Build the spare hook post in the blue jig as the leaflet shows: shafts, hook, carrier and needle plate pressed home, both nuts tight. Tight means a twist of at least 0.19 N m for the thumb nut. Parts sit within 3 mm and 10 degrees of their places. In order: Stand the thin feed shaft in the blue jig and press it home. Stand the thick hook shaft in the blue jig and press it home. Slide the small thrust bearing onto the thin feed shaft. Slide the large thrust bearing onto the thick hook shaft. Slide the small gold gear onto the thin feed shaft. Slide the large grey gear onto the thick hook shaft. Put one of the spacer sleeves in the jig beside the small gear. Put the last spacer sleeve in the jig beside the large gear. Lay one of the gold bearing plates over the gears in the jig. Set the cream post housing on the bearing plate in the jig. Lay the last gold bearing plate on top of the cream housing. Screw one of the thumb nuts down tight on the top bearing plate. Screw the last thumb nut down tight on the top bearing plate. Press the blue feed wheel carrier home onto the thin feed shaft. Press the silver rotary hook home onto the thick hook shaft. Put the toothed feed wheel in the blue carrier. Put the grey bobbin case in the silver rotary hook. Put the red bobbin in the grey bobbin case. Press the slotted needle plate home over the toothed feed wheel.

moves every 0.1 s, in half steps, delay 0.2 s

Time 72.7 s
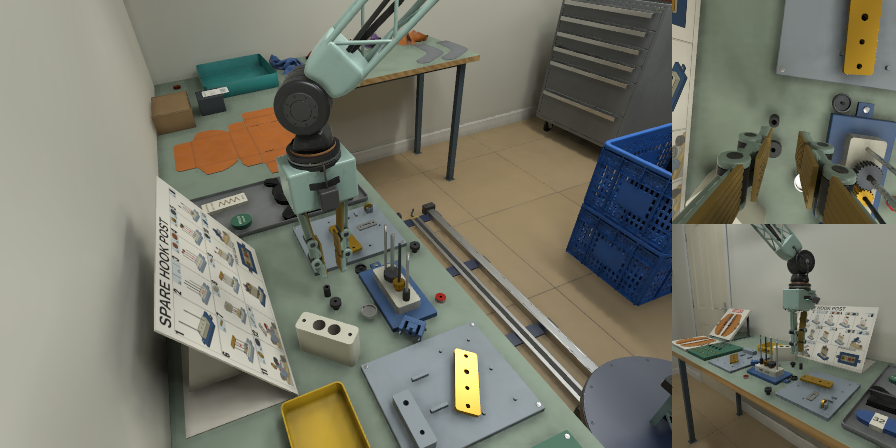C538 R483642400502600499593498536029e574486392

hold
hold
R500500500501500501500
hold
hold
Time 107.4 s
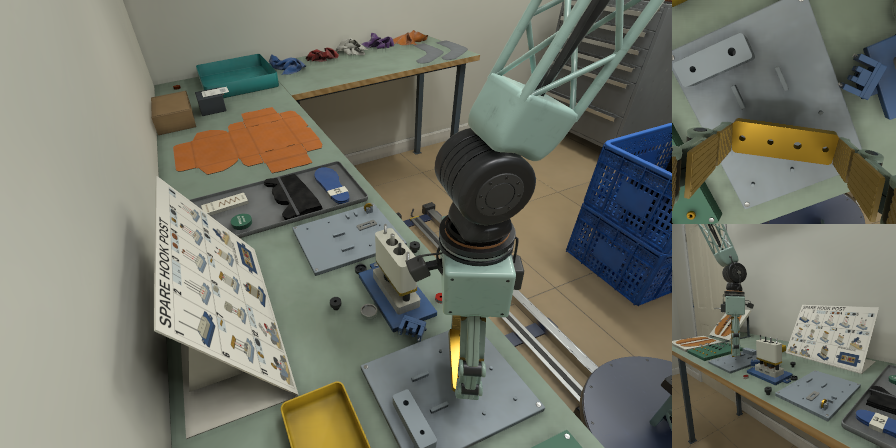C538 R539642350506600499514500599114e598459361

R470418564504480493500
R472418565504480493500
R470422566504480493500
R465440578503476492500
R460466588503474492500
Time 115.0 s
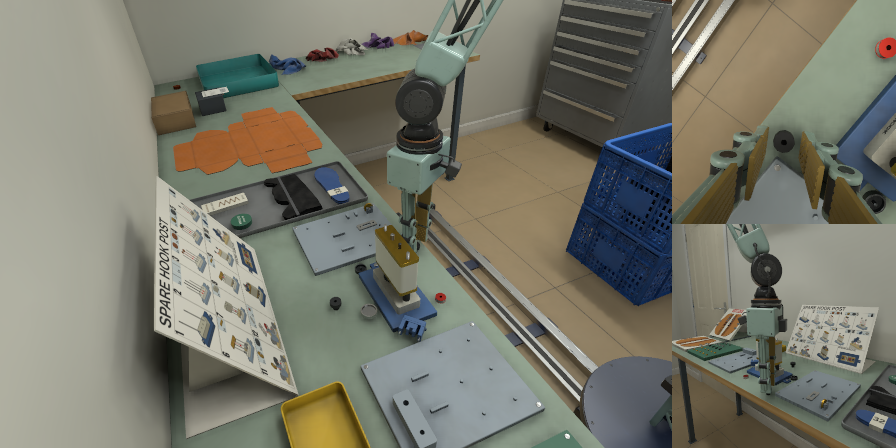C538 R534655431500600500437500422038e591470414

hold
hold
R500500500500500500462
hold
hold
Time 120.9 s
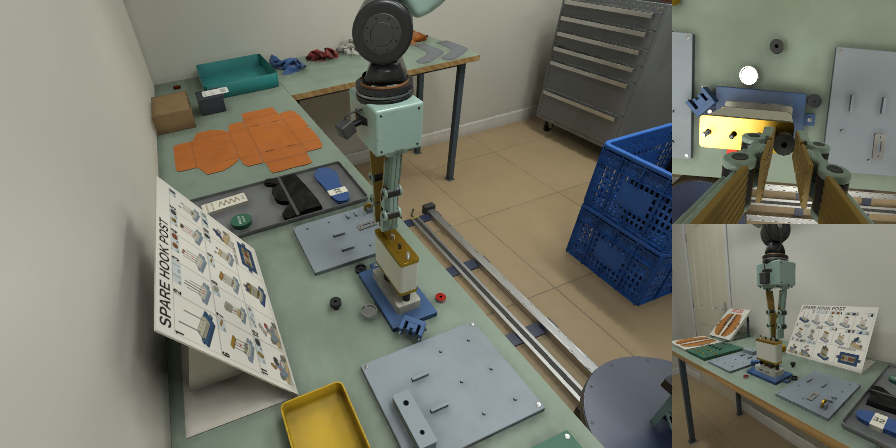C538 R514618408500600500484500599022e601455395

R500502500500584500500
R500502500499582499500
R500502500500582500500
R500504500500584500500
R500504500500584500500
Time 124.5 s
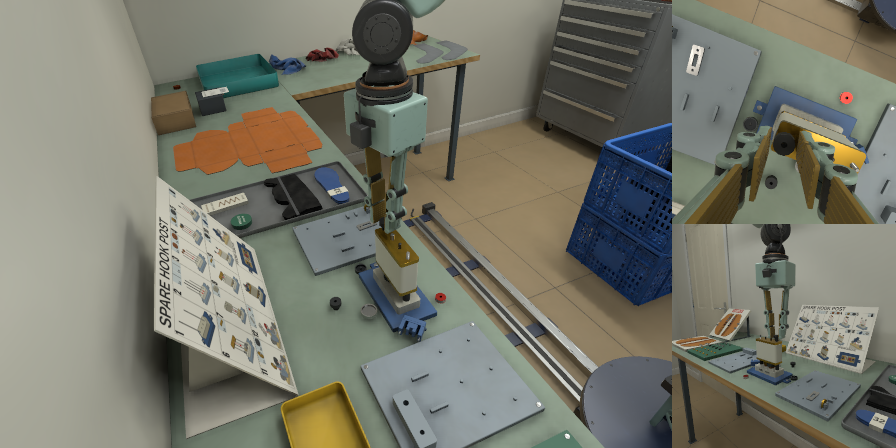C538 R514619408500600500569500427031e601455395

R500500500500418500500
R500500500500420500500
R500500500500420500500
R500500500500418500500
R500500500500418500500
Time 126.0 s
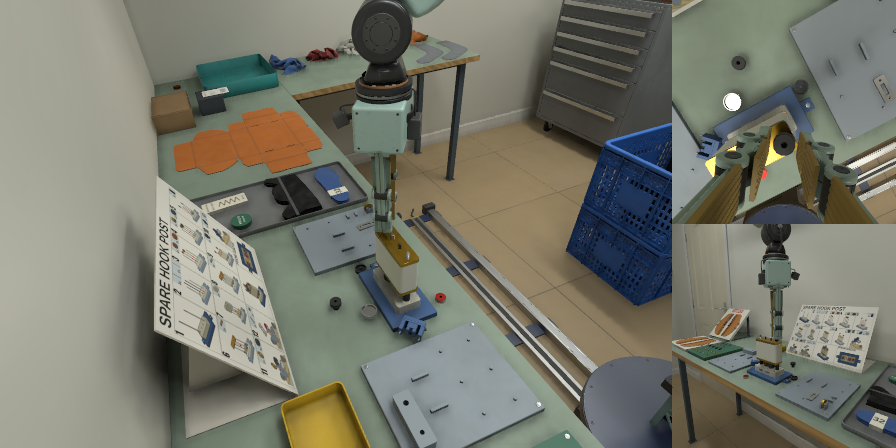C538 R514618408500600500511500599031e601455395

R500500500500420500500
R500500500500418500500
R500500500500418500500
R500500500500418500500
R500500500500420500500
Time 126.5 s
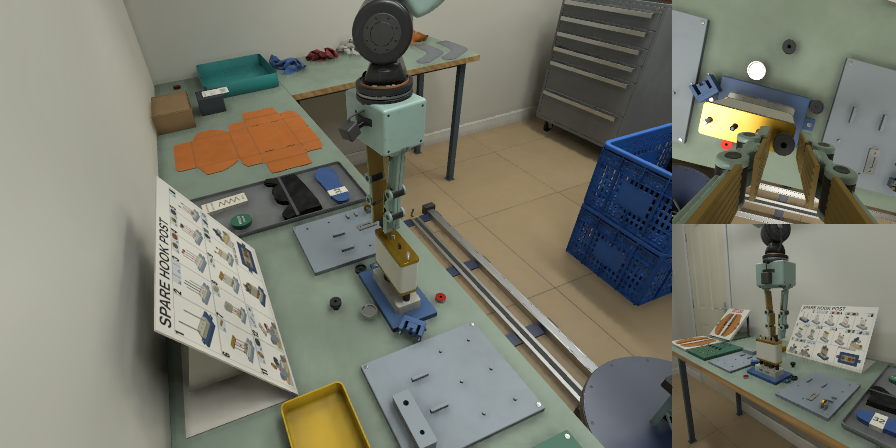C538 R514619408500600500440500580031e601455395

R500500500500418500500
R500500500500418500500
R500500500500418500500
R500500500500420500500
R500498500500418500500
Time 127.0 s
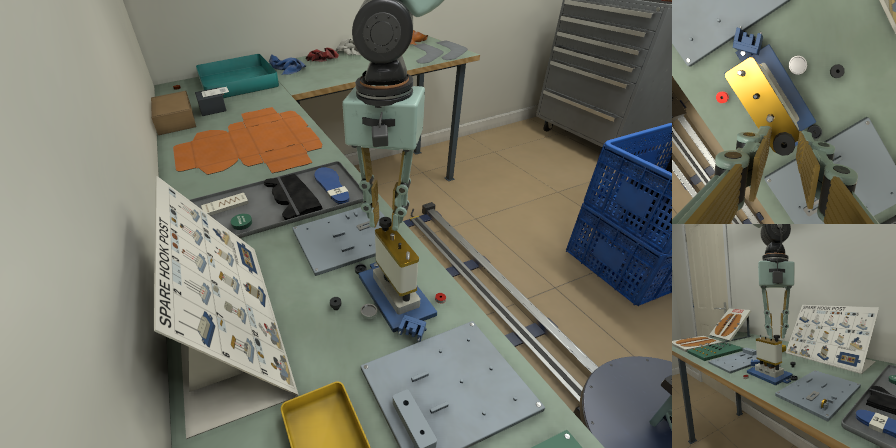C538 R514619408500600500402500518031e601455395

R500500500500418500500
R500502500500420500500
R500500500500418500500
R500500500500426500500
R500500500500454500500
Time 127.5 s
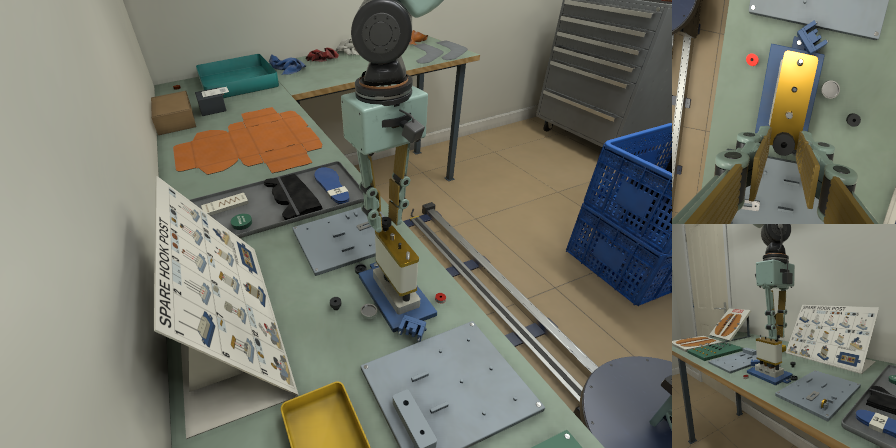C538 R514618408500600500416500446031e601455395

hold
hold
R500500500500502500469
hold
hold
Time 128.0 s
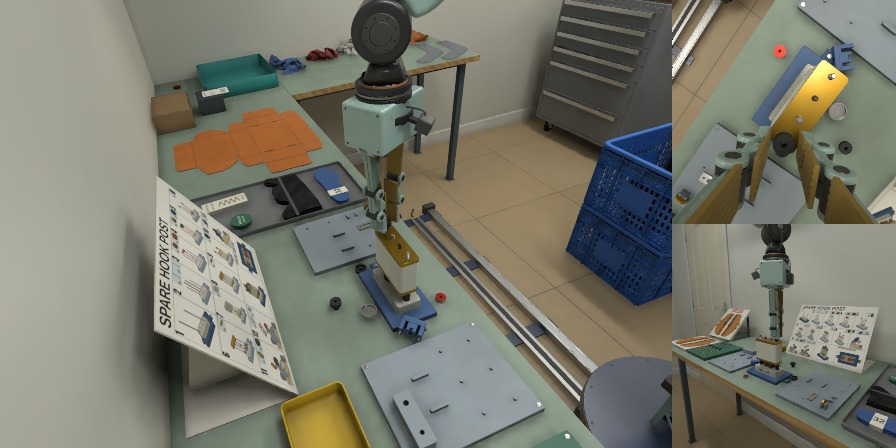C538 R514618408500600500434500425031e601455395

hold
hold
R500500500500520500500
R500500500500554500500
R500500500500576500500
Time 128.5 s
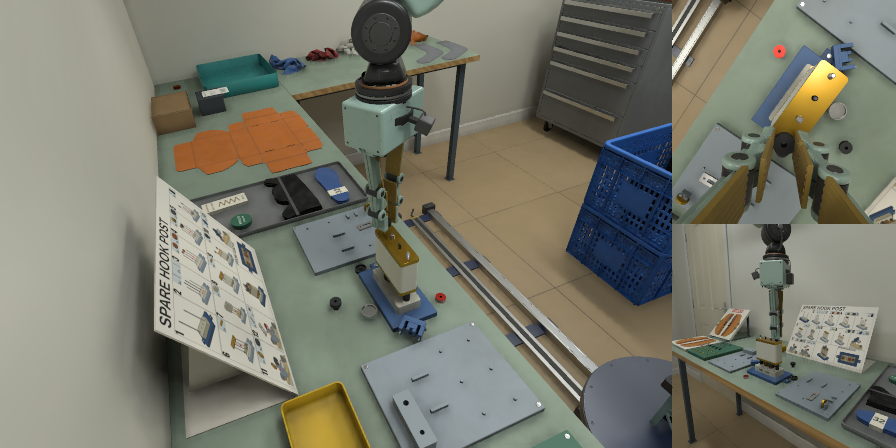C538 R514618408500600500433500426022e601455395

R500500500500582500500
R500500500500582500500
R500500500500582500500
R500500500500580500500
R500500500500582500500
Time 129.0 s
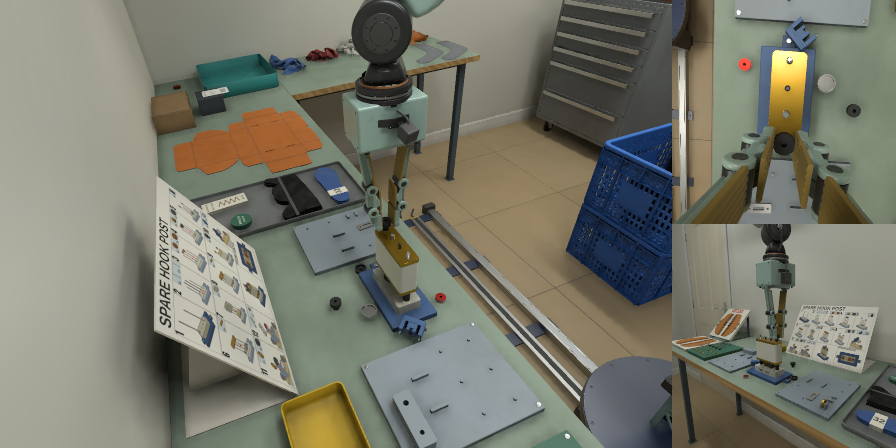C538 R514618408500600500401500486022e601455395

R500500500500582500500
R500500500500582500500
R500500500500582500500
R500500500500582500500
R500500500500582500500
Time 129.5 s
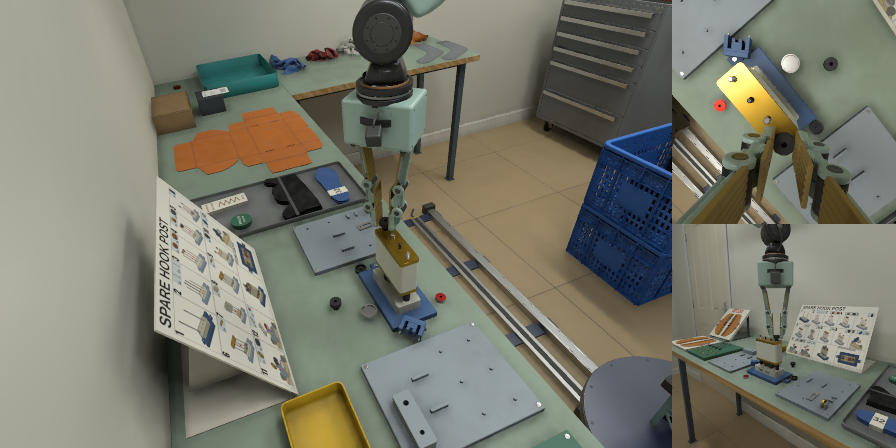C538 R514619408500600500418500557022e601455395

R500500500500582500500
R500500500500582500500
R500500500500582500500
R500500500500582500500
R500500500500582500500
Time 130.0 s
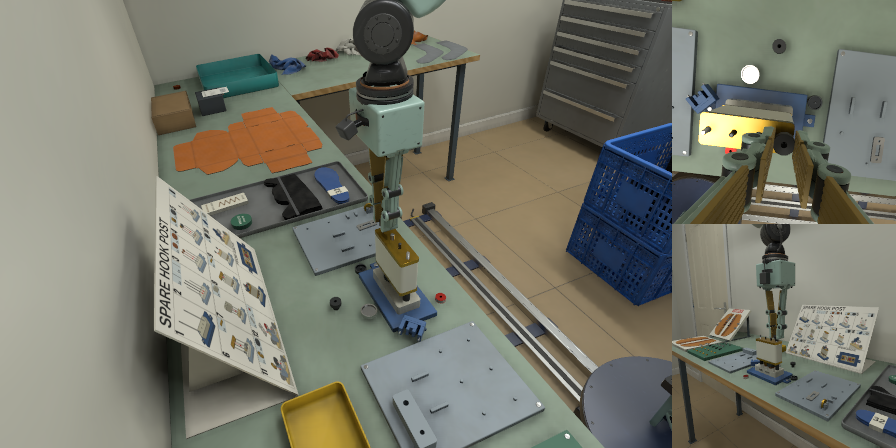C538 R514619408500600500480500598022e601455395

R500500500500582500500
R500500500500582500500
R500500500500582500500
R500500500500582500500
R500500500500580500500
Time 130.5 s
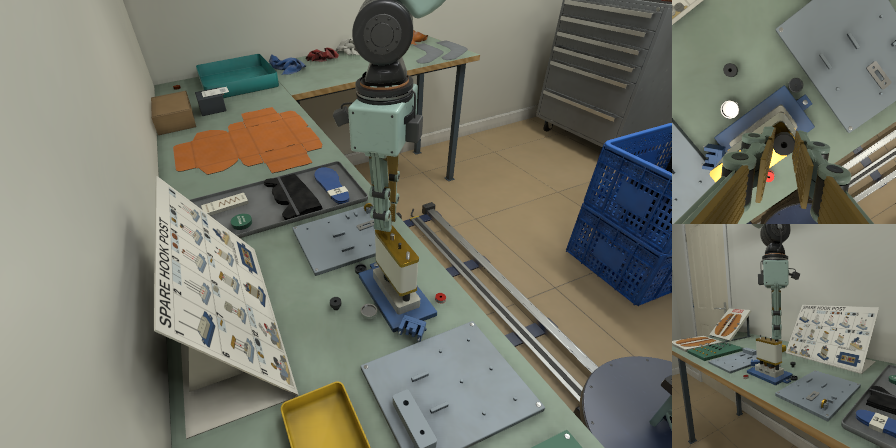C538 R514619408500600500553500585022e601455395

R500500500500582500500
R500500500500582500500
R500500500500582500500
R500500500500582500500
R500500500500582500500
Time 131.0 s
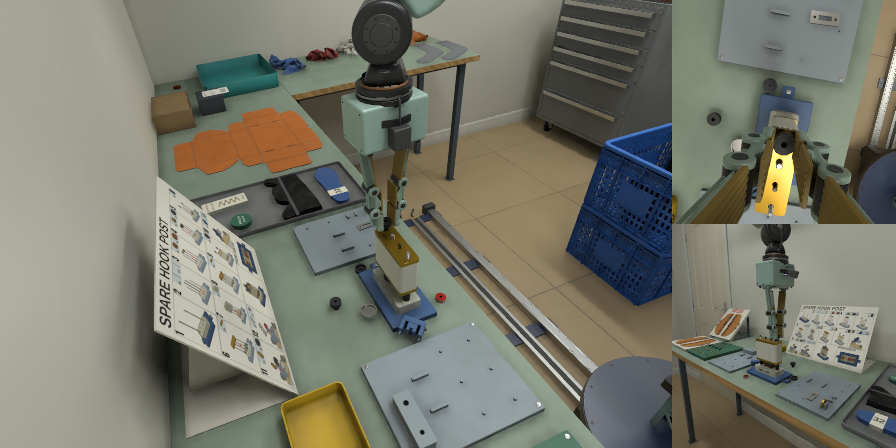C538 R514619408500600500597500525022e601455395

R500500500500582500500
R500500500500582500500
R500500500500582500500
R500500500500582500500
R500500500500580500500
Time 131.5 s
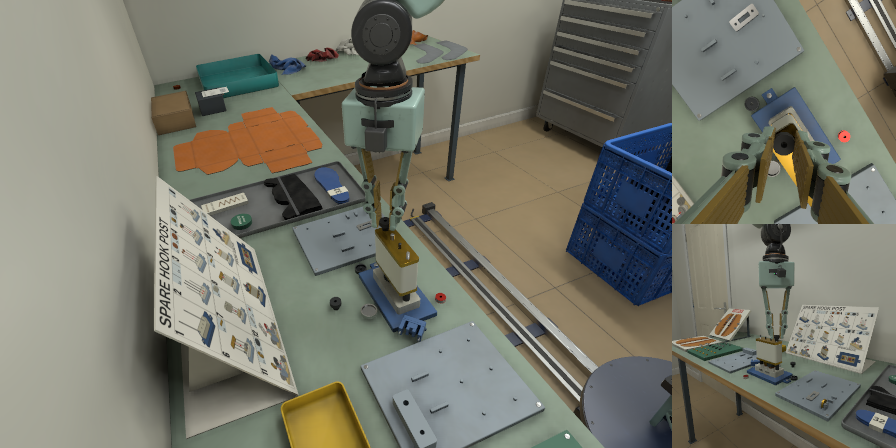C538 R514619408500600500588500452022e601456395

R500500500500582500500
R500502500500582500500
R500502500500582500500
R500502500500572500500
R500502500500542500500
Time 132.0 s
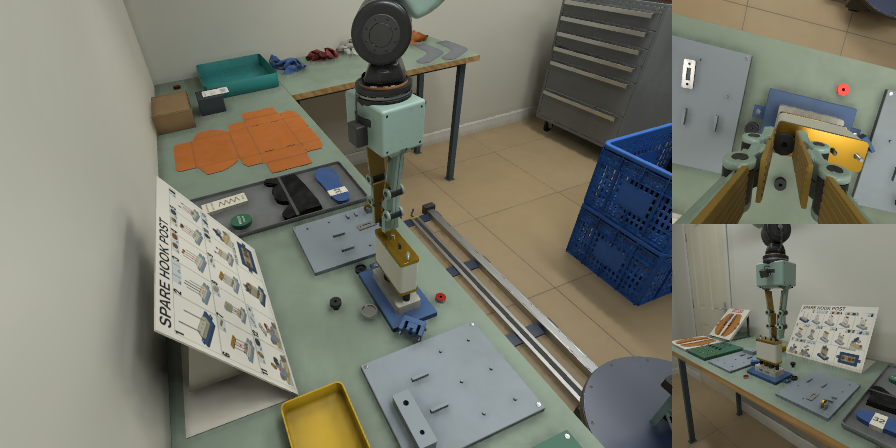C538 R514619408500600500531500405022e601456395

hold
hold
R500500500500500500510
R500500500500500500509
hold
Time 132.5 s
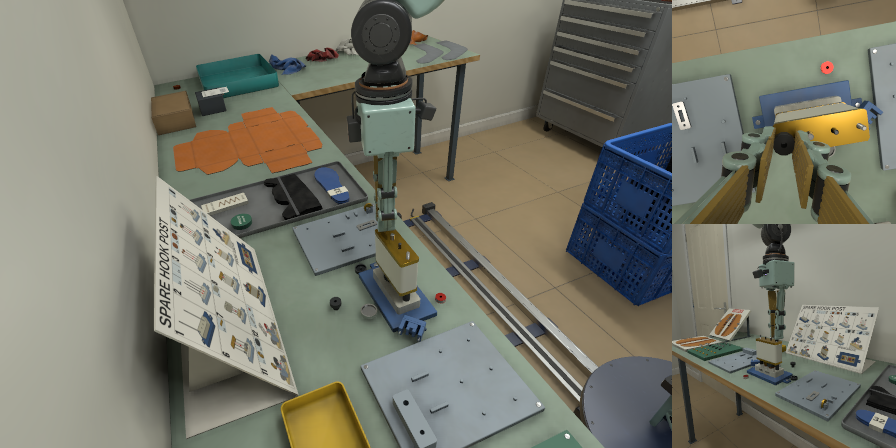C538 R514619408500600500505500400022e601456395

hold
R500500500500498500500
R500500500500474500500
R500500500500444500500
R500498500500424500500
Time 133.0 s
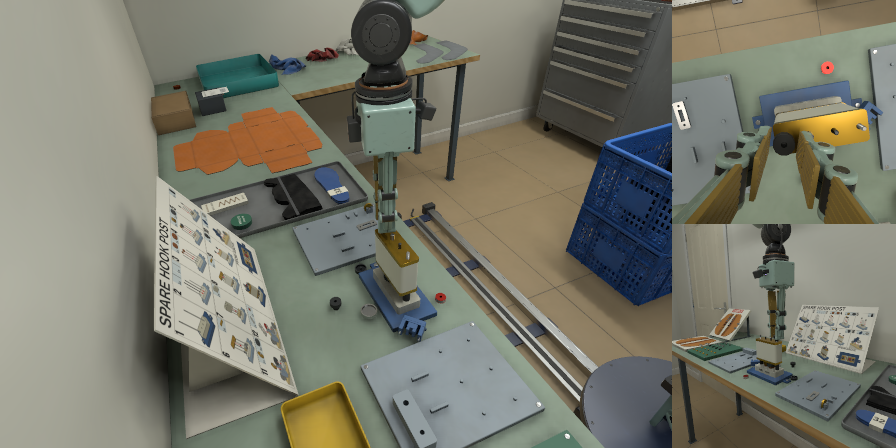C538 R514619408500600500512500401031e601456395

R500498500500418500500
R500500500500418500500
R500502500500418500500
R500500500500418500500
R500500500500418500500
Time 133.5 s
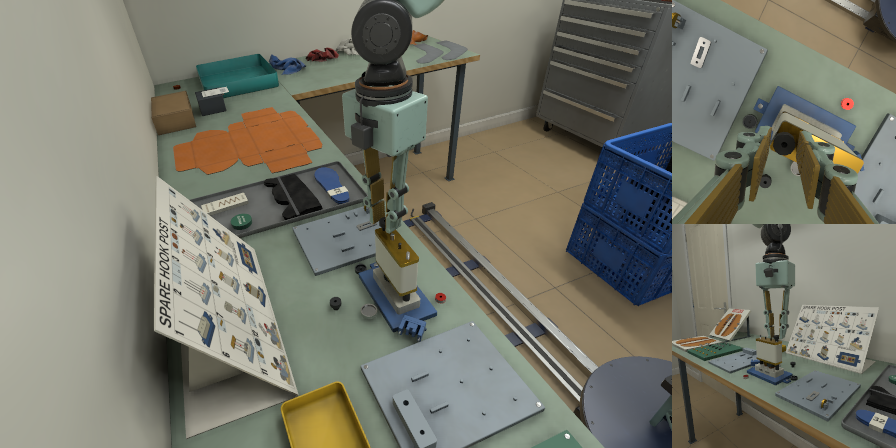C538 R514619408500600500575500434031e601455395

R500500500500418500500
R500500500500418500500
R500500500500420500500
R500500500500420500500
R500500500500418500500
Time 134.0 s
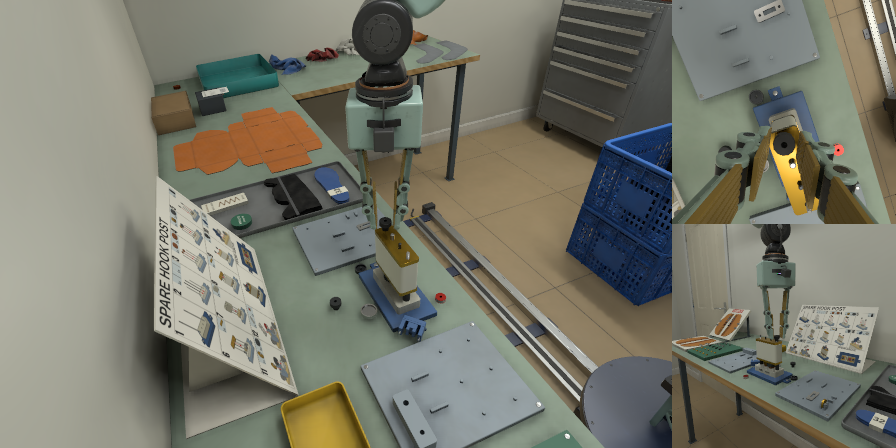C538 R514619408500600500600500504031e601455395

R500500500500418500500
R500500500500418500500
R500500500500420500500
R500500500500420500500
R500500500500418500500
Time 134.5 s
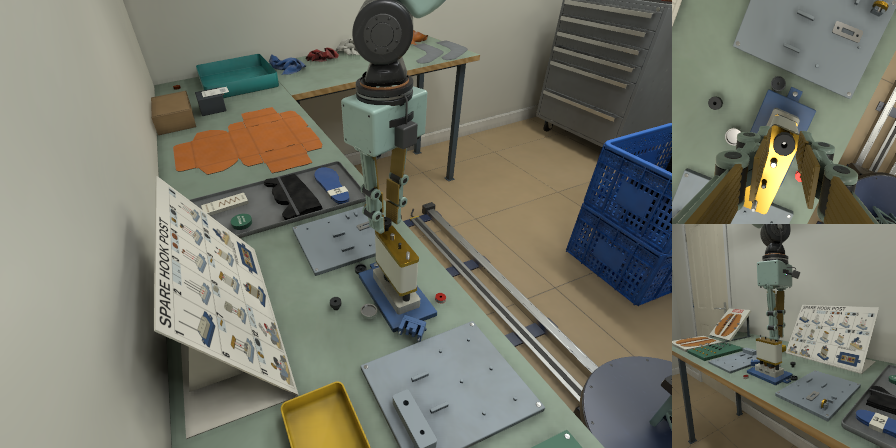C538 R514619408500600500570500571031e601455395

R500500500500418500500
R500500500500418500500
R500500500500418500500
R500500500500418500500
R500500500500418500500
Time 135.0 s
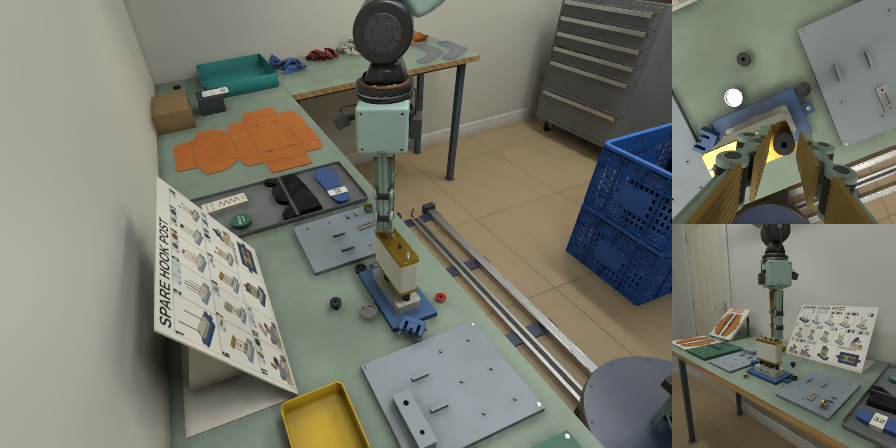C538 R514619408500600500502500600031e601455395

R500500500500418500500
R500500500501420499500
R500500500500420500500
R500500500500418500500
R501500501500418500500
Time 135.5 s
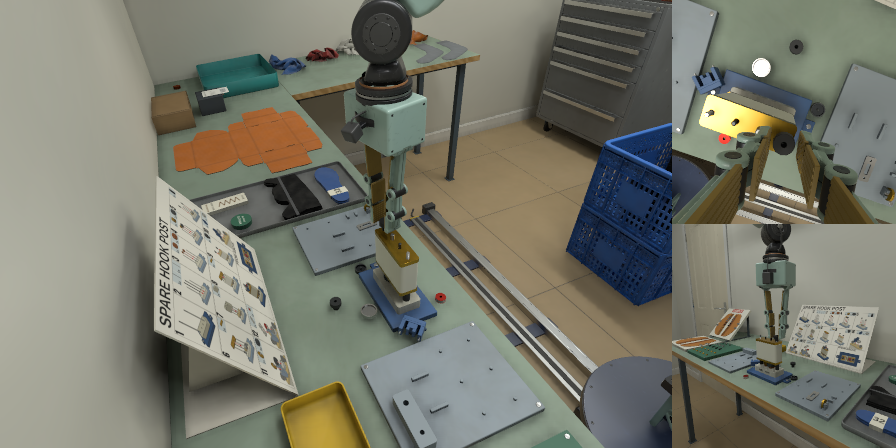C538 R514619408500600500433500575031e601455395

R500500500500418500500
R500500500500420500500
R500500500500418500500
R500500500500418500500
R500500500500420500500
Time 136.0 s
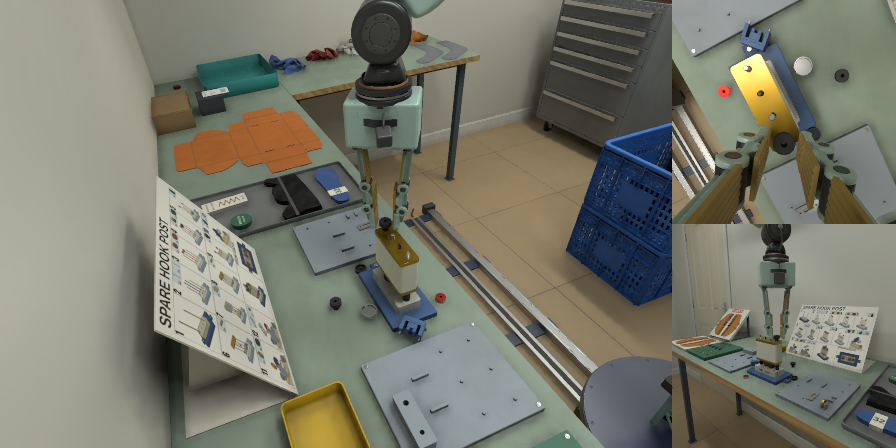C538 R514619408500600500400500508031e601456395

R500500500500420500500
R500500500500418500500
R500500500500418500500
R500500500500430500500
R500500500499462501500
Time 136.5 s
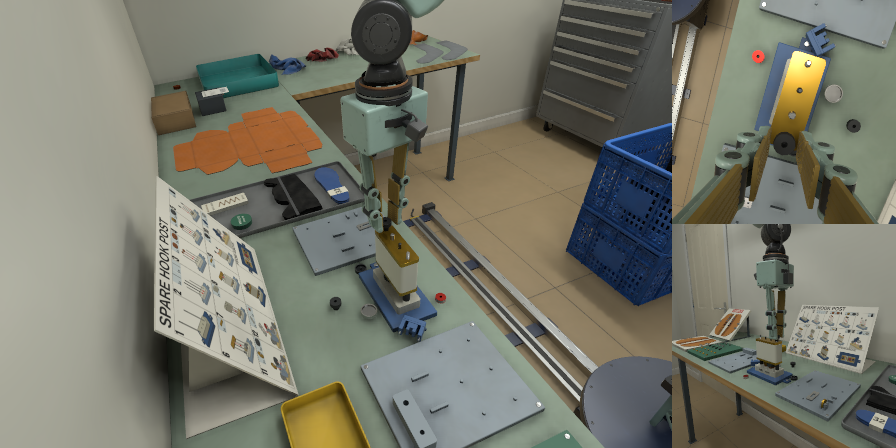C538 R514619408500600500422500438031e601456395

hold
R500500500500500500500
hold
hold
R500500500500500500469
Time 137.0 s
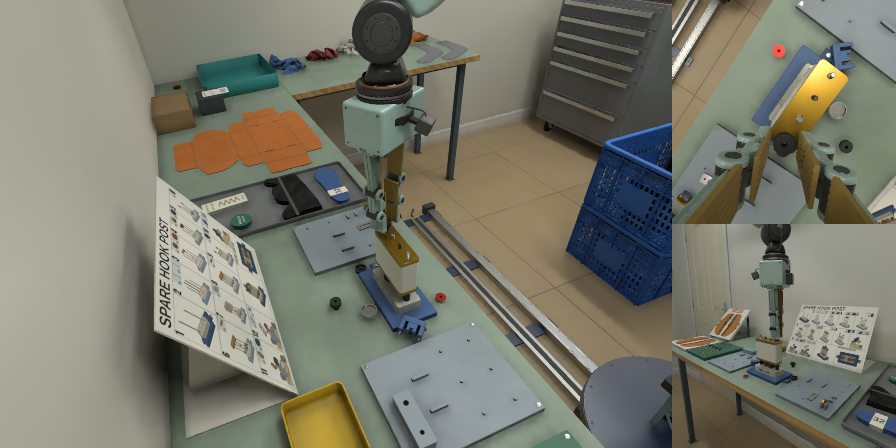C538 R514619408500600500433500425031e601455395

hold
hold
hold
hold
hold
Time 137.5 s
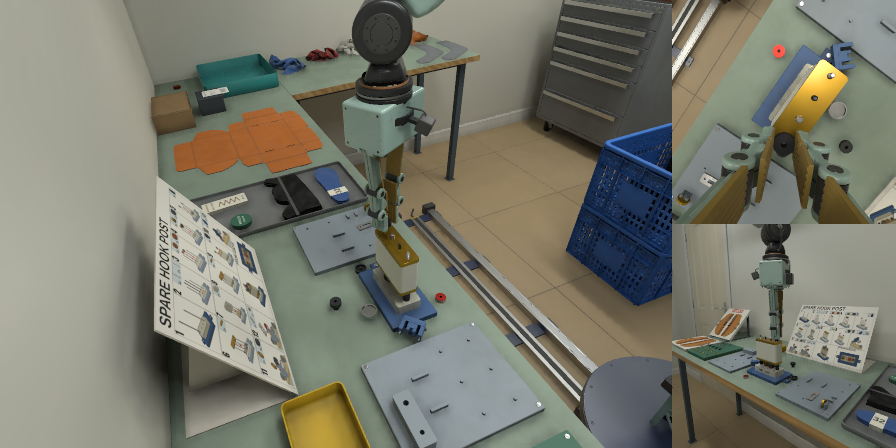C538 R514619408500600500434500425022e601455395

R500500500500514500500
R500500500500544500500
R500500500500570500500
R500500500500580500500
R500500500500582500500
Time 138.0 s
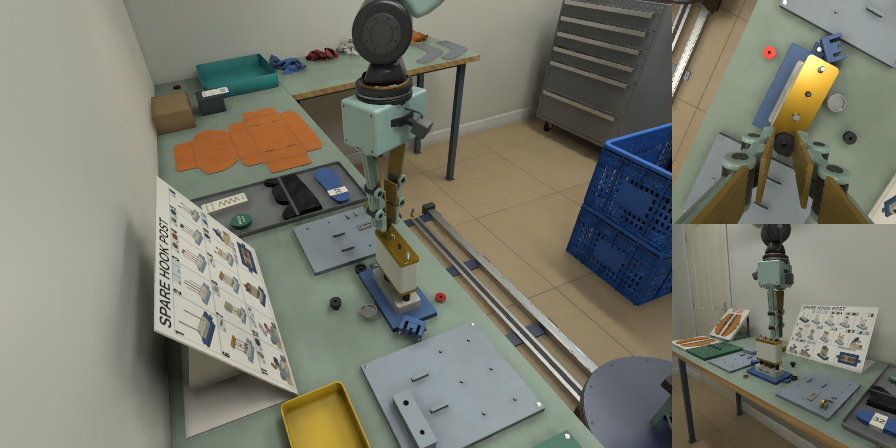C538 R514619408500600500415500447022e601455395

R500500500500582500500
R500500500500582500500
R500500500500582500500
R500500500500582500500
R500500500500580500500
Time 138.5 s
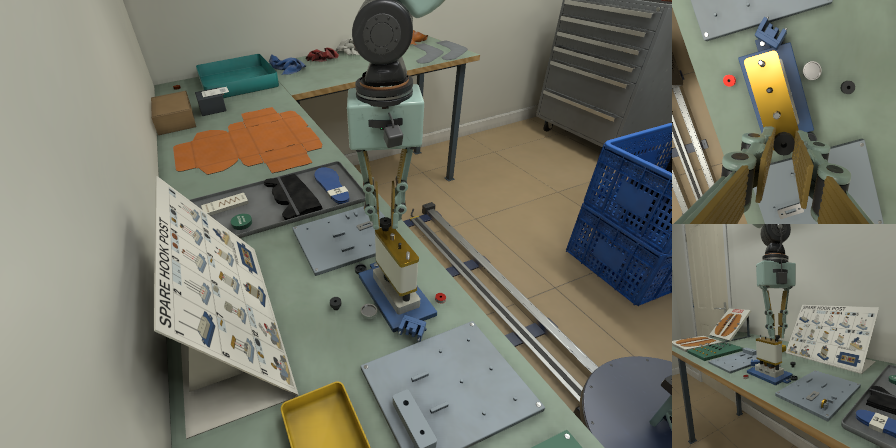C538 R514619408500600500402500520022e601455395

R500500500500580500500
R500500500500582500500
R500500500500582500500
R500500500500580500500
R500500500500582500500
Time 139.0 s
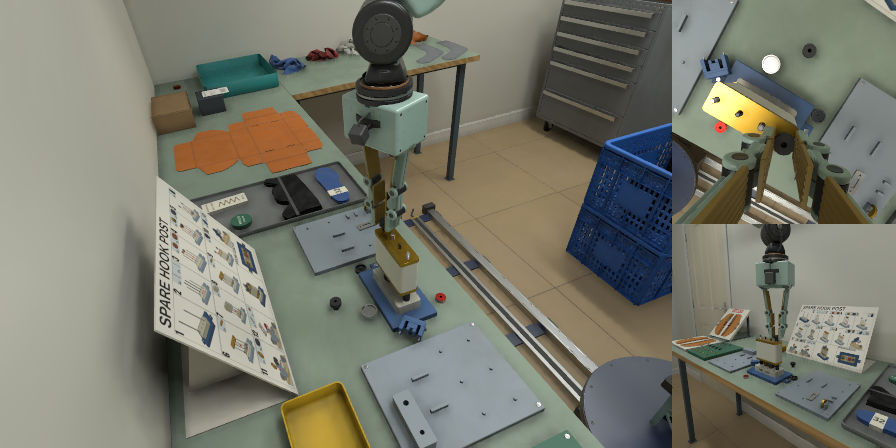C538 R514619408500600500442500582022e601455395

R500500500500582500500
R500500500500582500500
R500500500500582500500
R500500500500580500500
R500500500500580500500
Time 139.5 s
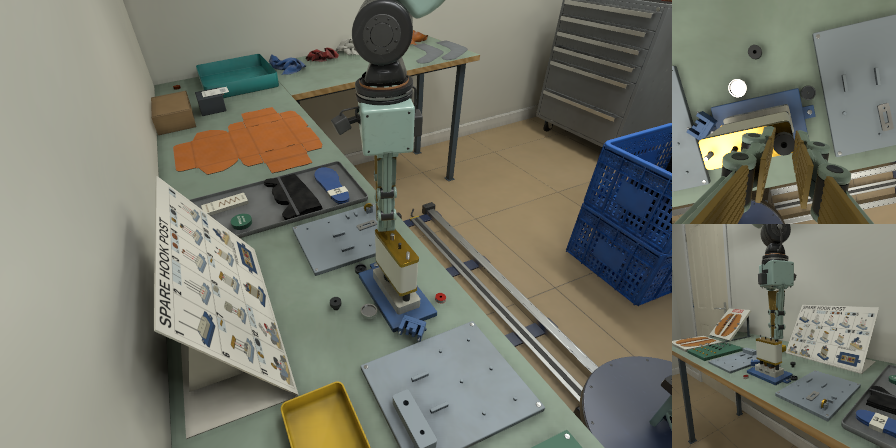C538 R514619408500600500514500599022e601455395

R500500500500582500500
R500500500500582500500
R500500500500582500500
R500500500500582500500
R500500500500582500500
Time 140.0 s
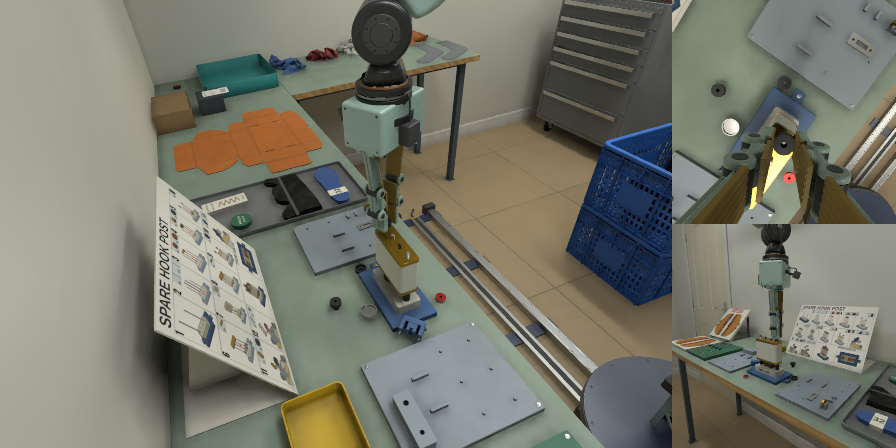C538 R514619408500600500578500563022e601456395

R500500500500582500500
R500500500500582500500
R500500500500580500500
R500502500500580500500
R500502500500582500500
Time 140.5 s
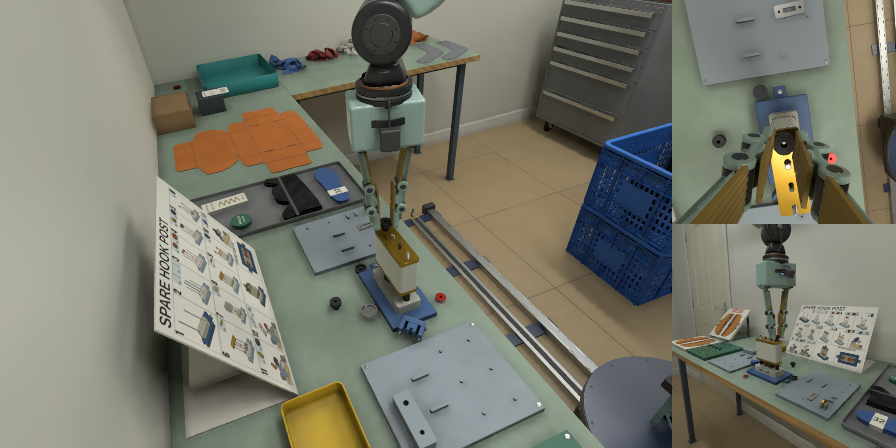C538 R514619408500600500600500493022e601456395

R500502500500582500500
R500502500500582500500
R500502500500582500500
R500502500500582500500
R500502500500582500500
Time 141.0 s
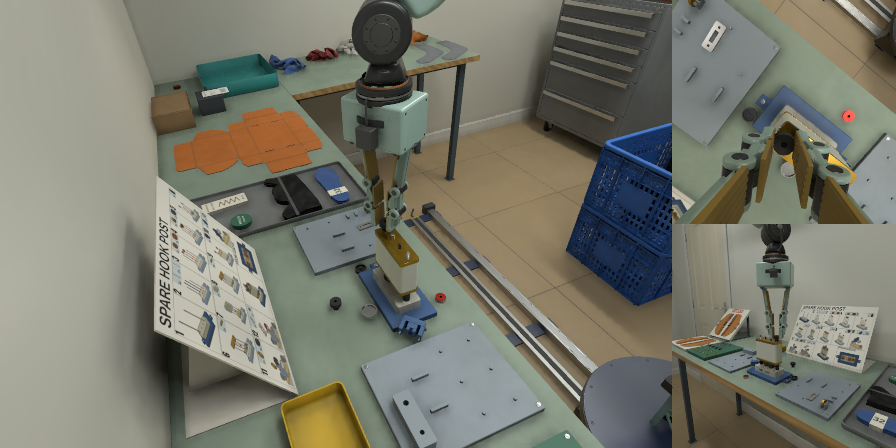C538 R514619408500600500568500426022e601455395

R500502500500582500500
R500502500500578500500
R500502500500550500500
R500502500500520500500
hold
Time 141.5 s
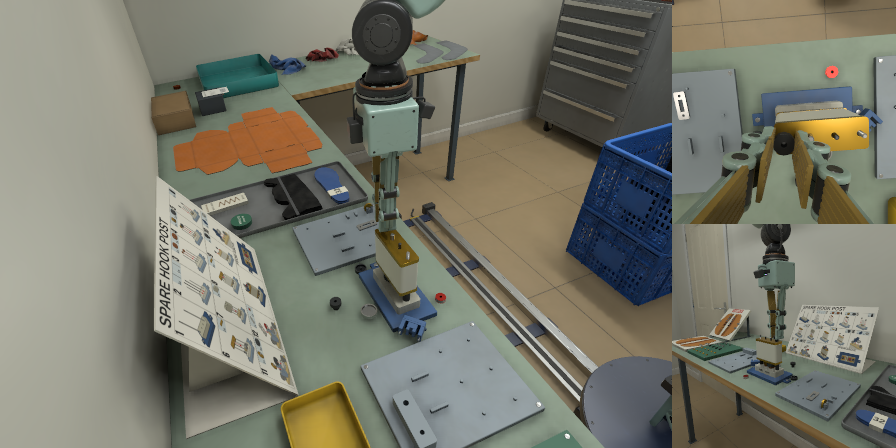C538 R514619408500600500507500400022e601455395

hold
R500502500500500500510
R500502500500500500509
hold
R500500500500498500500
R500498500500494500500
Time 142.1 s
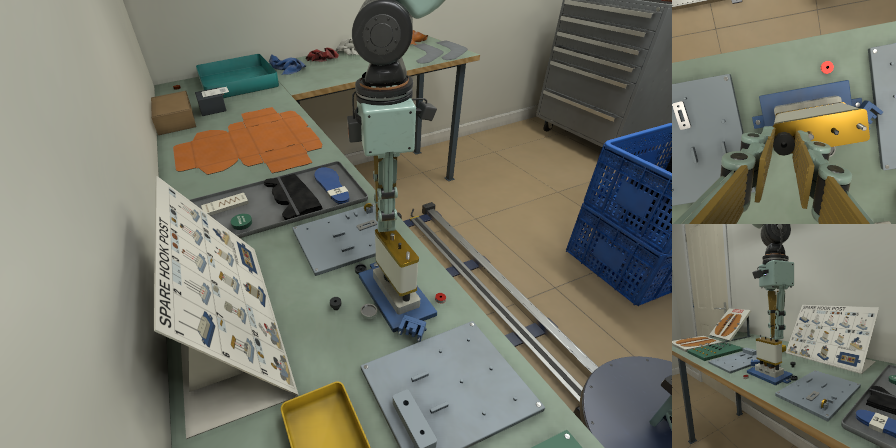C538 R514619408500600500505500400031e601456395

R500498500500468500500
R500498500500438500500
R500498500500422500500
R500500500500418500500
R500500500500418500500
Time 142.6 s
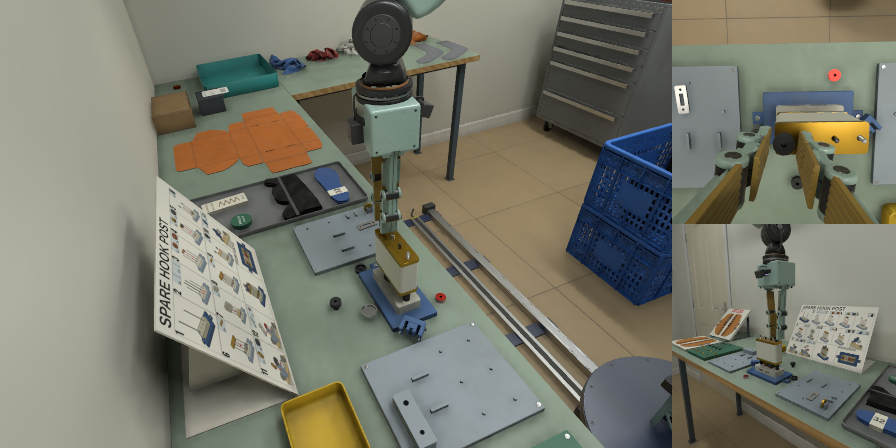C538 R514619408500600500535500406031e601455395

R500500500500420500500
R500500500500418500500
R500500500500418500500
R500500500500418500500
R500500500500418500500
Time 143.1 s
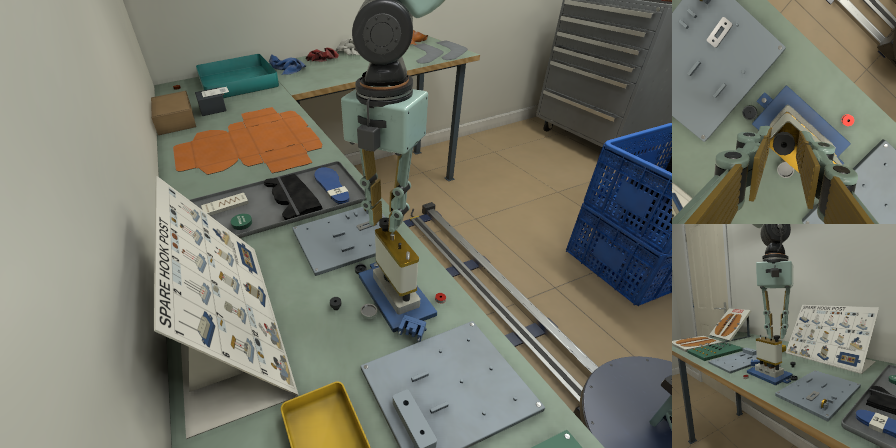C538 R514619408500600500590500456031e601455395

R500500500500418500500
R500500500500420500500
R500500500500420500500
R500500500500418500500
R500500500500418500500
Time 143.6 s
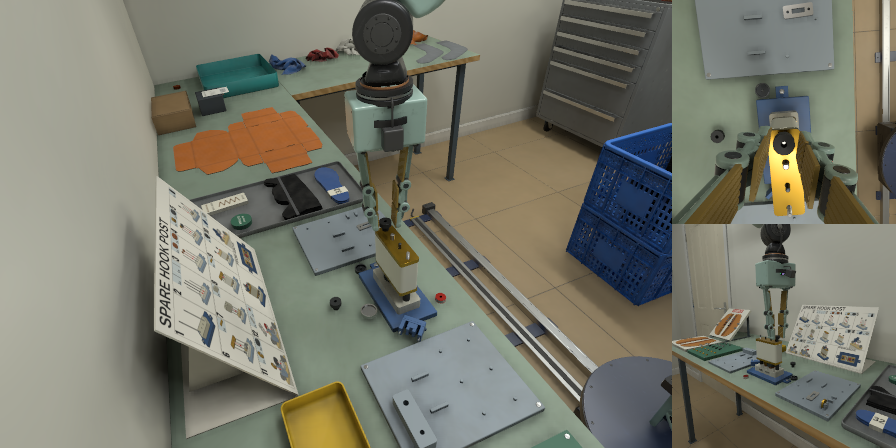C538 R514619408500600500596500529031e601455395

R500500500500418500500
R500500500500418500500
R500500500500418500500
R500500500500418500500
R500500500500420500500
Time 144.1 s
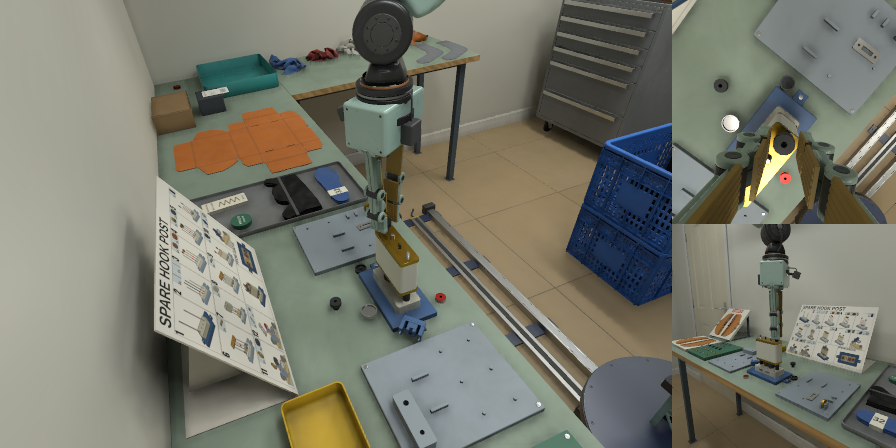C538 R514619408500600500549500587031e601455395

R500500500500418500500
R500500500500418500500
R500500500500418500500
R500500500500420500500
R500500500500418500500
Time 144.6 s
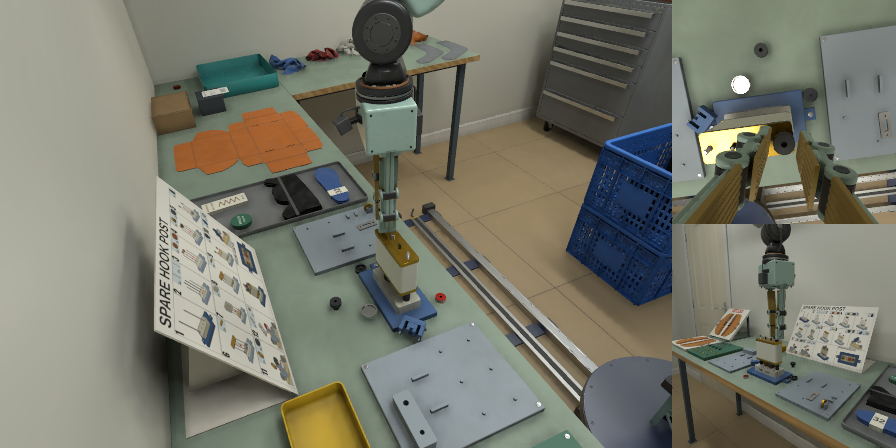C538 R514619408500600500476500597031e601455395

R500500500501418501500
R500500500501418501500
R500500500500418500500
R500502500500420500500
R500502500500420500500
